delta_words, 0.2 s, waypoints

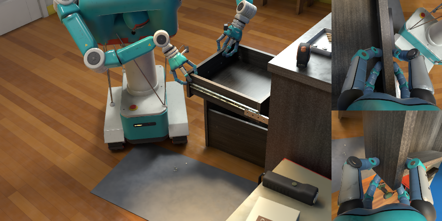R 15 999 1528, 50 82 -28, 6 -36 -93, 25, tips 0 -27 120, 22 0 120, 0 11 119, -22 0 121. L 178 984 1710, -52 79 -32, -85 -52 10, 28, tips 0 20 123, 20 0 123, 0 -21 123, -20 0 123. Camera 1508, -5 60 80, 100 9 0

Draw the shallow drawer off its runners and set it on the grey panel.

R right 2 up 8 away 1 cw 1 tipright 2 close 15t500523488i470500481m500475479r533500476 L right 1 up 2 away 2 tipaway 0 open 26t500517500i519500499m500482499r484500500
